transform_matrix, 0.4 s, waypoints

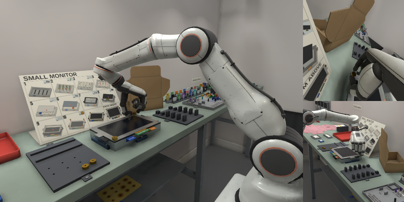R 679 -51 40, -2 -5 -100, -20 -98 6, 12, tips 24 43 154, 25 90 156, 9 62 96, -14 59 84, -32 58 76. Base. Camera 11 531 339, 66 -71 -25, -73 -68 -2
matrix: 0.979 -0.203 -0.022 0.679 -0.204 -0.978 -0.055 -0.051 -0.011 0.058 -0.998 0.040; gripper: 0.012; thumb: 0.024 0.043 0.154; index: 0.025 0.090 0.156; middle: 0.009 0.062 0.096; ring: -0.014 0.059 0.084; little: -0.032 0.058 0.076
base: 0.000 0.000 0.000

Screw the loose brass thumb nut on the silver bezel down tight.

matrix: 0.890 0.456 0.021 0.680 0.457 -0.888 -0.047 -0.053 -0.003 0.051 -0.999 0.040; gripper: 0.011; thumb: 0.024 0.043 0.155; index: 0.024 0.091 0.156; middle: 0.008 0.062 0.104; ring: -0.014 0.057 0.092; little: -0.030 0.056 0.083
